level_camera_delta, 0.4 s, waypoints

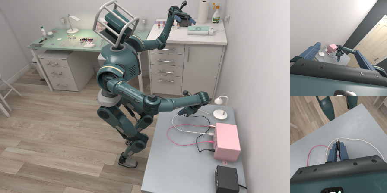R 166 880 849, -51 81 30, 50 0 86, 11. L 253 475 1313, 32 7 -95, -89 -32 -32, 110. Base. Camera 962, -4 65 76, 100 7 0

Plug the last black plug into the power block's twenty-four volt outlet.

R496495442500561499490 L500500500
